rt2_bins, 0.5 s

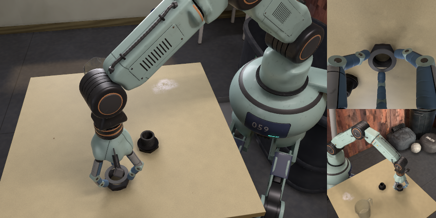R 484 -300 811, 0 0 -100, 21 -98 0, 55, tips 0 -34 146, 32 18 146, -32 18 146. Camera 848 2 1429, -67 -32 -67, -43 90 -1

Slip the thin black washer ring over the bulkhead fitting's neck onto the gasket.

0 59 136 156 117 109 111 182 128 128 128 128 128 128 128 128 128
